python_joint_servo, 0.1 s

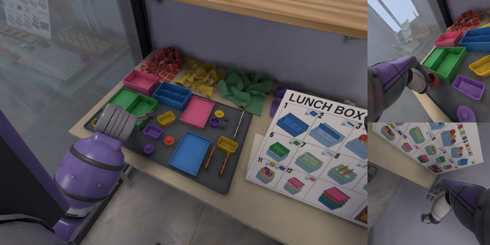R joints -12 147 23 132 114 -78 71, 261 -272 281, -79 -26 -55, 60 -48 -64, 46, tips 15 16 124, 21 78 125, 4 78 125, -12 79 122. L joints 8 14 5 131 -21 -94 54, 356 346 79, 7 8 -99, -52 -85 -10, 0, tips 15 -38 125, 17 -50 125, 7 -43 67, -10 -41 58. Torso joints 468. Base. Head 24 54. Camera 135 30 566, 54 24 -81, 41 -91 0
right.servo_j([-0.217, 2.559, 0.397, 2.302, 1.989, -1.370, 1.238])
right.gripper.move(0.046)
right.move_thumb(0.015, 0.016, 0.124)
right.move_index(0.021, 0.078, 0.125)
right.move_middle(0.004, 0.078, 0.125)
right.move_ring(-0.012, 0.079, 0.122)
left.servo_j([0.134, 0.239, 0.092, 2.289, -0.365, -1.633, 0.941])
left.gripper.move(0.000)
left.move_thumb(0.015, -0.038, 0.125)
left.move_index(0.017, -0.050, 0.125)
left.move_middle(0.007, -0.043, 0.067)
left.move_ring(-0.010, -0.041, 0.058)
torso.move(0.468)
base.move(0.000, 0.000, 0.000)
head.move(0.419, 0.943)

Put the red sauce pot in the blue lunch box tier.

right.servo_j([-0.218, 2.559, 0.396, 2.301, 1.989, -1.370, 1.237])
right.move_thumb(0.015, 0.017, 0.124)
left.servo_j([0.288, 0.225, 0.045, 2.199, -0.416, -1.713, 0.949])
left.move_thumb(0.017, -0.052, 0.120)
left.move_index(0.019, -0.040, 0.121)
left.move_middle(0.007, -0.043, 0.065)
left.move_ring(-0.010, -0.042, 0.056)
